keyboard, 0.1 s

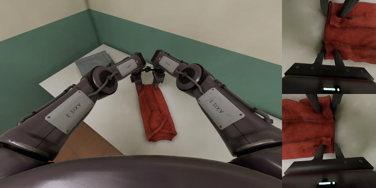R 105 622 526, -12 99 -4, -20 2 98, 34. L -13 623 505, 13 99 -4, 20 -6 -98, 33. Base. Head 0 54. Camera 638, 0 82 58, 100 0 0

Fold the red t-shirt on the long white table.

R> s1 x7 L> s1 x6
